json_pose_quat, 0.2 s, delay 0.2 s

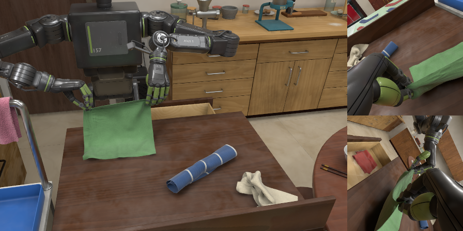R 406 -93 924, 22 43 -87, -30 88 37, 0, tips 13 42 124, 22 50 125, 3 50 126, -13 47 121, -27 49 109. L 408 128 922, 8 -21 -97, -100 1 -8, 0, tips 14 -38 125, 22 -50 125, 4 -48 126, -13 -47 122, -28 -49 109. Base. Camera 1383 11 1496, -82 17 -54, 20 98 1
{"right": {"position": [0.406, -0.093, 0.924], "rotation": [0.140, -0.124, 0.960, 0.208], "gripper": 0.000, "thumb": [0.013, 0.042, 0.124], "index": [0.022, 0.050, 0.125], "middle": [0.003, 0.050, 0.126], "ring": [-0.013, 0.047, 0.121], "little": [-0.027, 0.049, 0.109]}, "left": {"position": [0.408, 0.128, 0.922], "rotation": [0.046, 0.696, -0.709, 0.104], "gripper": 0.000, "thumb": [0.014, -0.038, 0.125], "index": [0.022, -0.050, 0.125], "middle": [0.004, -0.048, 0.126], "ring": [-0.013, -0.047, 0.122], "little": [-0.028, -0.049, 0.109]}, "base": [0.000, 0.000, 0.000]}

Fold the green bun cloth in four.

{"right": {"position": [0.393, -0.094, 0.914], "rotation": [0.139, -0.124, 0.960, 0.208], "thumb": [0.016, 0.054, 0.121], "index": [0.021, 0.042, 0.122], "middle": [0.004, 0.046, 0.124], "ring": [-0.013, 0.048, 0.121], "little": [-0.028, 0.050, 0.109]}, "left": {"position": [0.394, 0.128, 0.912], "rotation": [0.046, 0.696, -0.709, 0.103], "thumb": [0.016, -0.052, 0.121], "index": [0.020, -0.041, 0.123], "middle": [0.004, -0.044, 0.124], "little": [-0.027, -0.050, 0.109]}}
